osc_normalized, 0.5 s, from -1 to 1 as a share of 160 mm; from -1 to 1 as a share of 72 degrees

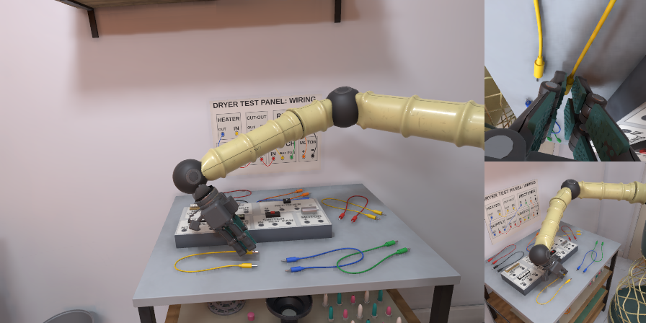R 683 86 43, -43 -33 -84, 60 -80 0, 10. Camera 176 597 499, 66 -68 -30, -73 -68 -6

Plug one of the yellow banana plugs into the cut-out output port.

[0.003, -0.002, 0.207, 0.000, 0.000, 0.000, 1.00]
